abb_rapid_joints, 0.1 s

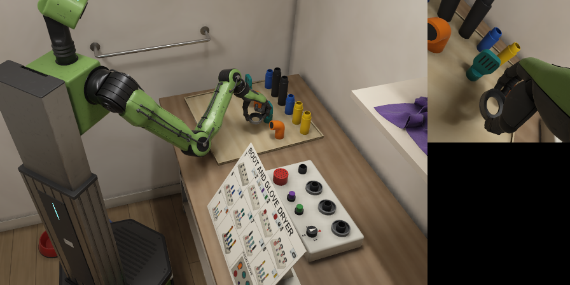R joints 25 30 97 -98 32, 543 -423 92, -11 -13 -99, 74 -68 1, 52, tips 16 13 124, 24 79 125, 6 79 125, -10 43 56. Torso joints 689. Base. Camera -720 -998 1187, 63 39 -67, 51 -86 -2
MoveAbsJ [25.2,30.5,97.1,-97.8,32.2], vmax, fine, tool0;
g_MoveTo 51.5;
Set_thumb [15.6,12.7,124.2];
Set_index [23.7,79.2,125.0];
Set_middle [6.4,79.2,124.9];
Set_ring [-10.4,42.6,56.0];
Set_torso [689.2];
Set_base [0.0,0.0,0.0];

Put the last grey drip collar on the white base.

MoveAbsJ [28.8,33.3,97.1,-99.6,33.6], vmax, fine, tool0;
g_MoveTo 36.9;
Set_thumb [16.3,26.8,122.5];
Set_index [22.9,71.7,124.2];
Set_middle [6.3,70.6,123.1];
Set_ring [-10.3,42.5,56.0];
